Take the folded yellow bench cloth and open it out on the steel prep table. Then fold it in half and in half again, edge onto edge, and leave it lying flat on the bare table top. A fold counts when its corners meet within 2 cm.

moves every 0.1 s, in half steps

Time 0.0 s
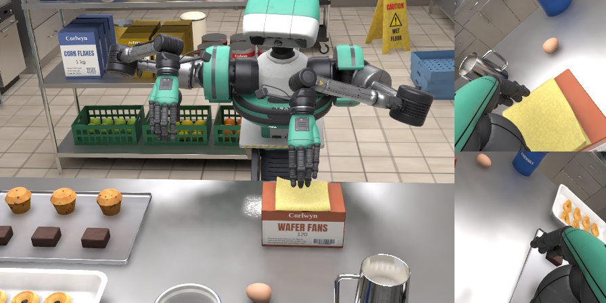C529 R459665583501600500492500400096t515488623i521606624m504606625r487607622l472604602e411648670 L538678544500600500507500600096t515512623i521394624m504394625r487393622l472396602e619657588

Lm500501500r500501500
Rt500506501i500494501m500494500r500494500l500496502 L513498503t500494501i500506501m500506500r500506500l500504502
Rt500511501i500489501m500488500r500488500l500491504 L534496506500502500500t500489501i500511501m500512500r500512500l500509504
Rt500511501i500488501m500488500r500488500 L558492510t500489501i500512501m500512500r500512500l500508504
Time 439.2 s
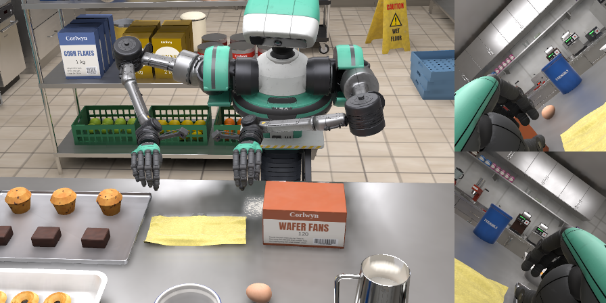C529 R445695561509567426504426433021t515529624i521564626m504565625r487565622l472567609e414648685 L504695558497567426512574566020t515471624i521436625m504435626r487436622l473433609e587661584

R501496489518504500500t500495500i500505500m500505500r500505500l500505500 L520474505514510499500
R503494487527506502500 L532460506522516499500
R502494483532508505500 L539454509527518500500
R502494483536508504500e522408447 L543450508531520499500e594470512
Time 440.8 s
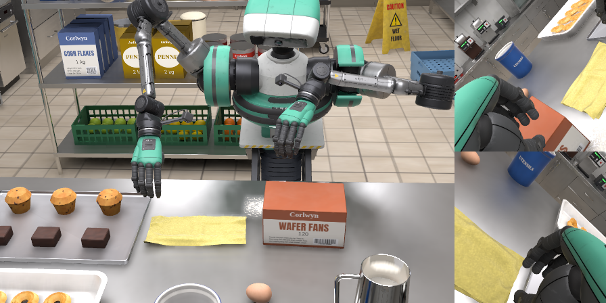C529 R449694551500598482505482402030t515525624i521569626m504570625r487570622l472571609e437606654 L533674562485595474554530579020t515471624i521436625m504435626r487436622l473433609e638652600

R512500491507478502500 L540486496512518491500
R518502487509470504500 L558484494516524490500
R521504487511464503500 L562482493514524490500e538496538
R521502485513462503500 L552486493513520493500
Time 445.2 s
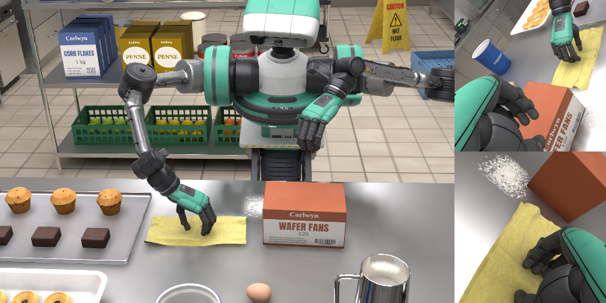C529 R475716540500600499600500496026t515526624i521567625m504567625r487567622l472569609e432647616 L549670562490599490572515568020t515471624i521436625m504435626r487436622l473433609e648652609

Ri500495500m500495500r500494500l500495500
Rt500504500i500496500m500496500r500494500l500495500
Rt500504500i500496500m500496500r500494500l500495500
Rt500504500i500496500m500496500r500494500l500495500
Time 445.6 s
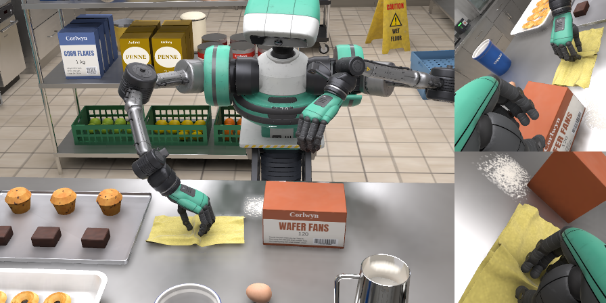C529 R475716540500600499600500496016t515531624i521561625m505561625r487559622l472563609e432647616 L549670562490599490572515568020t515471624i521436625m504435626r487436622l473433609e648652609

Rt500504500m499496500r500494500l501495500
Rt500504500i500497501m499496501r500494500l501495500
Rt500504500i500497501m500496501r500494500l500495500
Rt500505500i500497500m500496500r500494499l500495500
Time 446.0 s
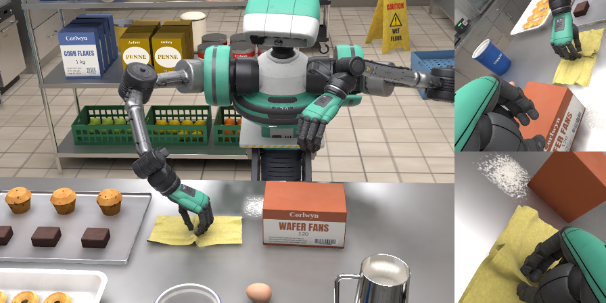C529 R475716540500600499600500496007t515534624i521556625m504556625r487552622l472557609e432647616 L549670562490599490572515568020t515471624i521436625m504435626r487436622l473433609e648652609

Rt500505500i500495500m500495500r500494499l500495500
Rt500506500i500495500m500495500l500495500
Rt500501499m500495500l500495500
Ri500495499m500495500l500496500
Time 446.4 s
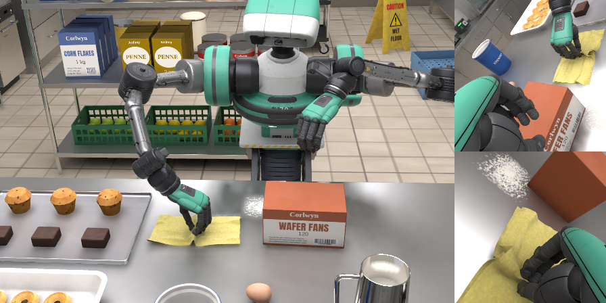C529 R475716540500600499600500496000t515536625i521552626m504551625r487547621l472551609e432647616 L549670562490599490572515568020t515471624i521436625m504435626r487436622l473433609e648652609

R496508501t500500499i500495499m500495500
R496496501t500506499i500499500m500500499
R496480501t501512498i500498499m500501499
R498462500t501516496i499495498m500499499
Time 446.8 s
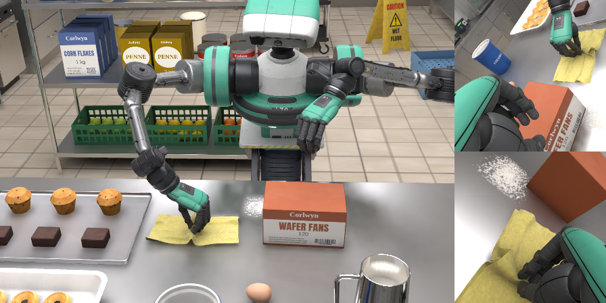C529 R474713540499600500600501496000t515536625i521550626m504550625r487547621l472549609e432646616 L548670561490599490572514568020t515471624i521436625m504435626r487436622l473433609e648652609

R500462502
Rt501515495i499493497m501497499
Rm501497498
R500500498
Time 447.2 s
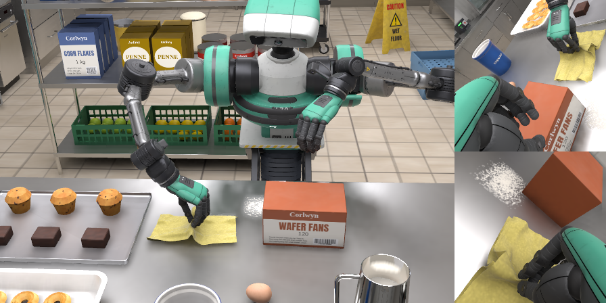C529 R474710540499600500600501496000t515537625i521550626m504550625r487547621l472549609e431644617 L548670562490599490572514568020t515471624i521436625m504435626r487436622l473433609e648652609

hold
Rm500497499
hold
R500492502
R500478500
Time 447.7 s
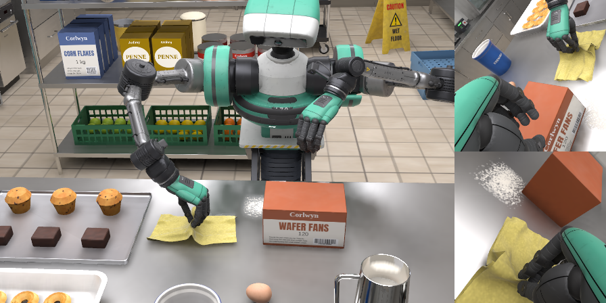C529 R474709540499600500600501496000t515537625i521550626m504549625r487547621l472549609e432644617 L548670562490599490572514568020t515471624i521436625m504435626r487436622l473433609e648652609

R500462500
R500452500
R500450500
R500454500
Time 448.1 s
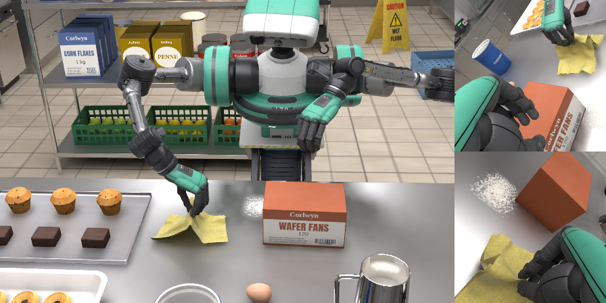C529 R474700540499600500600501496000t515537625i521550626m504549625r487547621l472549609e432641618 L548670562490599490572514568020t515471624i521436625m504435626r487436622l473433609e648652609

R500466500
hold
hold
hold
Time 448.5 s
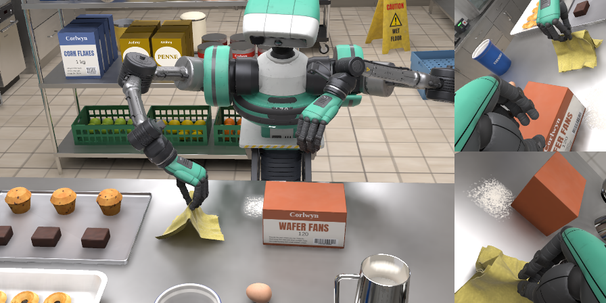C529 R474696540499600500600501496000t515537625i521550626m504549625r487547621l472549609e432639618 L548670562490599490572514568020t515471624i521436625m504435626r487436622l473433609e648652609

hold
R500480498499506496500
R501458494499512494500
R501442487500518492500
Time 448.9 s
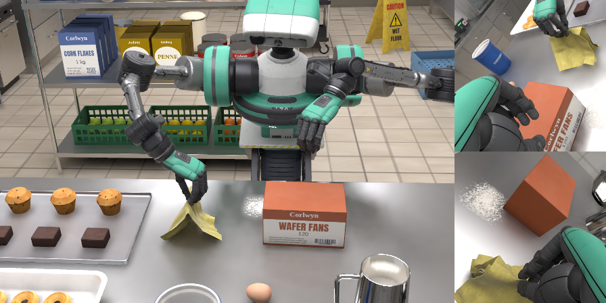C529 R474690539502600499600498490000t515537625i521550626m504549625r487547621l472549609e432638619 L548670562490599490572514568020t515471624i521436625m504435626r487436622l473433609e648652609

R503440481500522492500
R503454479498530492500
R503472481497536495500e486496518
R502484483497538497500e484500518
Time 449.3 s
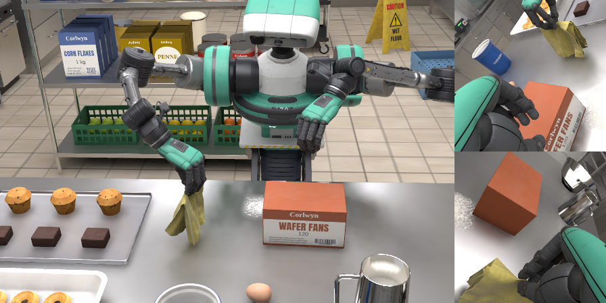C529 R475681535507600497594492468000t515537625i521550626m504549625r487547621l472549609e431636622 L548670562490599490572514568020t515471624i521436625m504435626r487436622l473433609e648652609

R503486481500536498500
R503488479500536498500
R505488478498538499500
R504492476497538497500
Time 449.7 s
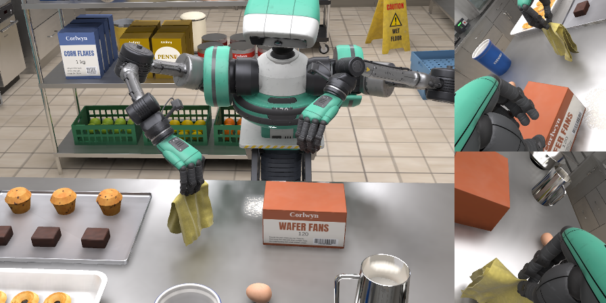C529 R476679530508600495582491443000t515537625i521550626m504549625r487547621l472549609e430634624 L548670562490599490572514568020t515471624i521436625m504435626r487436622l473433609e648652609

R503492477497536497500
R503492477495536497500
R504494476493536498500
R504496474491536496500
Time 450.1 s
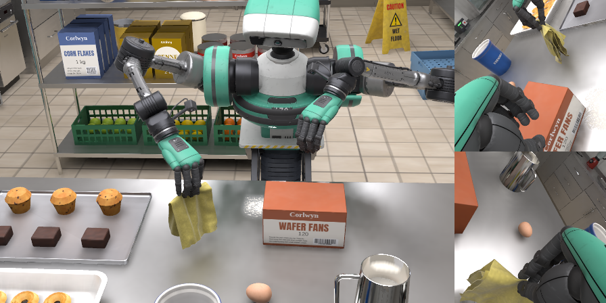C529 R477678524508599489564487424000t515537625i521550625m504549625r487547621l472549609e430630626 L548670562490599490572514568020t515471624i521436625m504435626r487436622l473433609e648652609

R502498475489536497500
R502500475489536497500
R502500475489536497500e519470502
R504502472491536496500e524470498
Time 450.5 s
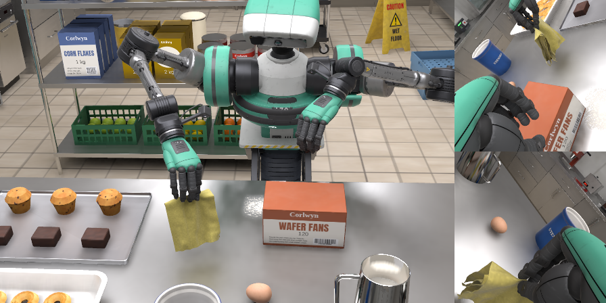C529 R477678518507598480541479411000t515537625i521550625m504549625r487547621l472549609e433624627 L548670562490599490572514568020t515471624i521436625m504435626r487436622l473433609e648652609

R504502472490538494500e536462495
R502502473488538495500e546456493
R502500475489534497500e543466491
R503498481491528496500e526486489
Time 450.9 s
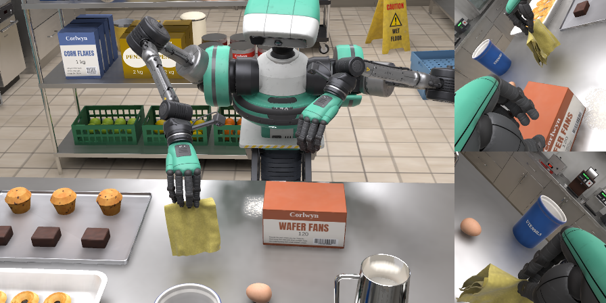C529 R478678513505596472519472406000t515537625i521550625m504549625r487547621l472549609e441617626 L548670562490599490572514568020t515471624i521436625m504435626r487436622l473433609e648652609

R502500485493522498500e510500489
R500498490e502502493
R499498496500504498500e501500498
R500500500500502500500e500502500
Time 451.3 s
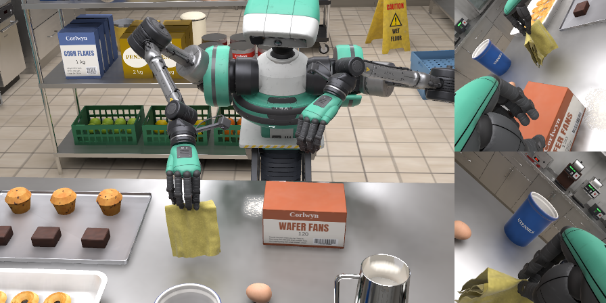C529 R478678511504595469509469405000t514537625i521550625m504549625r487547621l472549609e443617624 L548670562490599490572514568020t515471624i521436625m504435626r487436622l473433609e648652609

hold
hold
hold
hold
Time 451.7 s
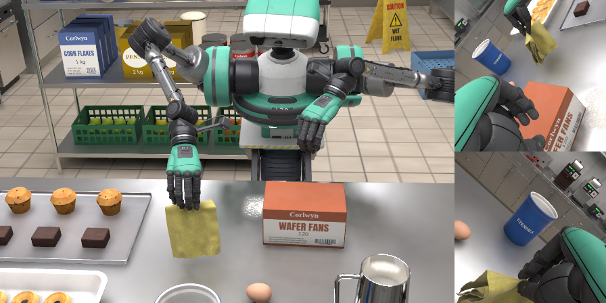C529 R478678511503595469509469405000t514537625i521550625m504549625r487547621l472549609e443617624 L548670562490599490572514568020t515471624i521436625m504435626r487436622l473433609e648652609

hold
hold
hold
hold
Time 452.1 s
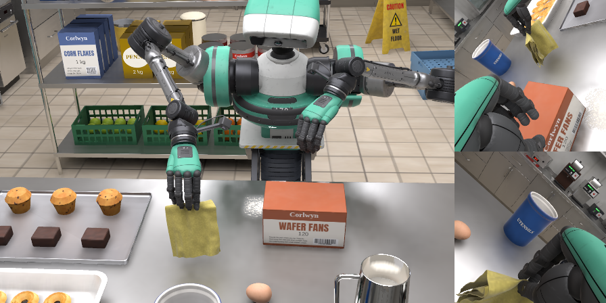C529 R478678511503595469509469405000t514537625i521550625m504549625r487547621l472549609e443617624 L548670562490599490572514568020t515471624i521436625m504435626r487436622l473433609e648652609

hold
hold
hold
R500502500495502503500e500498502
R502504500487504505500e498500500
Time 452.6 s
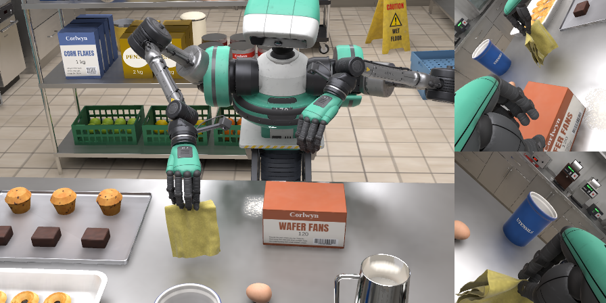C529 R478679510502595468509468406000t514537625i521550625m504549625r487547621l472549609e443617624 L548670562490599490572514568020t515471624i521436625m504435626r487436622l473433609e648652609

R504504499480508509500e487512499
R504506499474508513500e470532497
R505506497472508513500e465548490
R505504495472510513500e466554488
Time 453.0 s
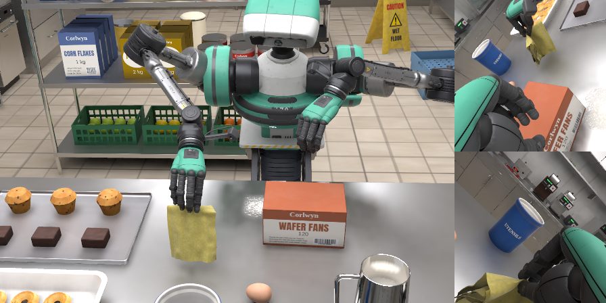C529 R478680510492588453507453412000t514537625i521550625m504549625r487547621l472549609e438623624 L548670562490599490572514568020t515471624i521436625m504435626r487436622l473433609e648652609

R503504495470510513500e473554484
R503506495470510513500e480550484
R505506497470510513500
R505508497473508515500
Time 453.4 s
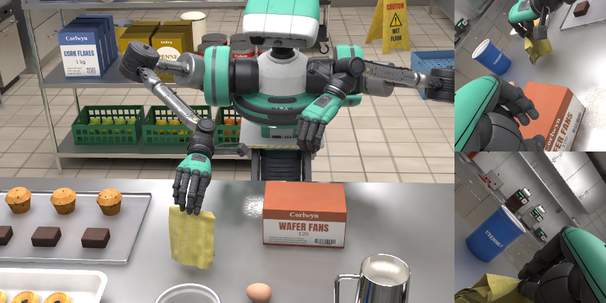C529 R478681508480575437505437423000t514537625i521550626m504549625r487547621l472549609e434633620 L548670562490599490572514568020t515471624i521436625m504435626r487436622l473433609e648652609

R505504497478506512500
R503504497485506508500
R502502500491504504500
hold
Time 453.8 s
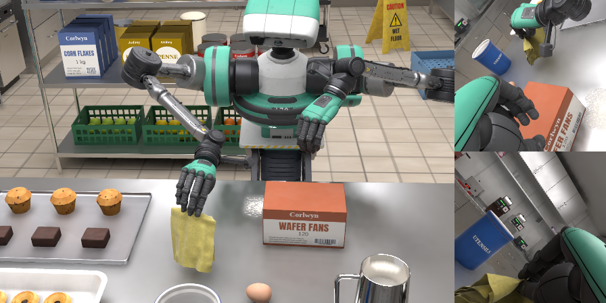C529 R479681507473565429506428431000t514537625i521550626m504549625r487547621l472549609e436635617 L548670562490599490572514568020t515471624i521436625m504435626r487436622l473433609e648652609

hold
hold
hold
R500498500
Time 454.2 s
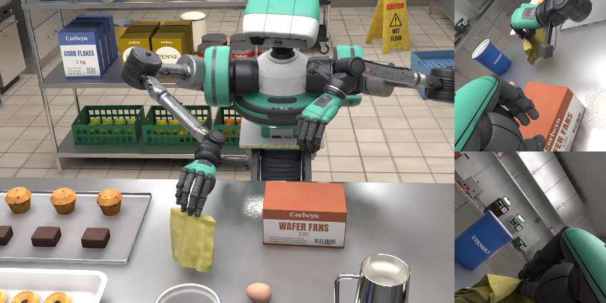C529 R479681507473565429506428431000t514537625i521550626m504549625r487547621l472549609e436635617 L548670562490599490572514568020t515471624i521436625m504435626r487436622l473433609e648652609

hold
hold
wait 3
R498498515508498498500
R496498532517498496500
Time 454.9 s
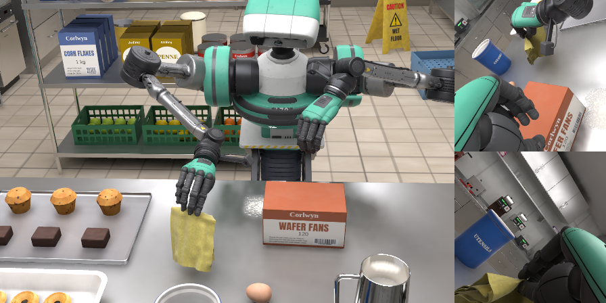C529 R478681509474568432506430428000t514537625i521550626m504549625r487547621l472549609e435635618 L548670561490599490572514568020t515471624i521436625m504435626r487436622l473433609e648652609

R492496549527498493500
R492494560535498491500
R493494565537496491500
R493496565537496493500
